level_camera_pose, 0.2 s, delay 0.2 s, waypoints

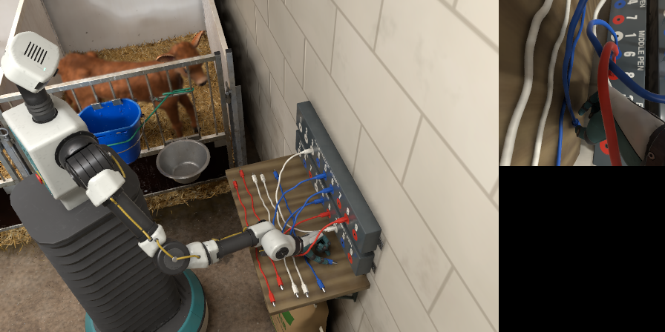R 177 1334 798, 66 69 -29, 39 0 92, 10, tips 9 28 124, 15 64 125, 7 44 69, -9 40 61, -22 40 55. Base. Camera 1350, -4 74 67, 100 5 0
R544834450566569471539500592010t500500500i500500500m500500500r500500500l500500500 B500500500

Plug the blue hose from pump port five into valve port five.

R544836449566569472539500592000t507500500i501495500m500500505r499500505l500499505
